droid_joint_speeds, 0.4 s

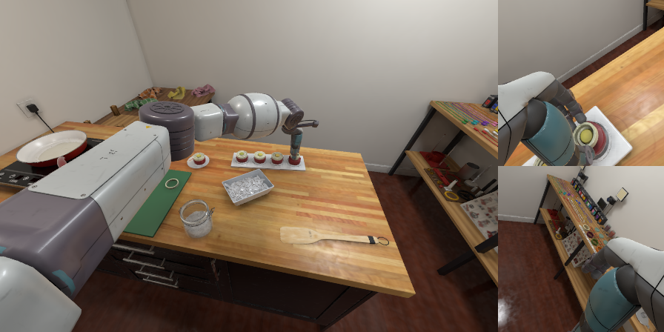R joints 125 102 -82 129 69 -102 65, 422 -585 1307, 0 0 -100, 69 -72 0, 119, tips 21 -14 152, 30 130 154, 6 130 155. L joints 97 13 -98 56 74 -54 47, 909 -50 967, -17 -9 -98, -98 11 16, 36, tips 22 -30 153, 30 -88 154, 6 -84 154. Torso joints 539. Base. Head 12 41. Camera 149 17 1525, 74 15 -66, 20 -98 0

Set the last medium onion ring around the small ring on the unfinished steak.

[0.00, 0.00, 0.00, 0.00, 0.00, 0.00, 0.00, 0.00, 0.000, 0.000, 0.000, 0.000, 0.000, 0.000, 0.000, 0.000, 0.000, 0.04, 0.04, -0.15, 0.24, -0.43, 0.05, 0.38, 0.83, 0.000, 0.000, 0.000, 0.000, 0.000, 0.000, 0.000, 0.000, 0.000, 0.000, 0.000, 0.000, 0.000, 0.00, 0.00]
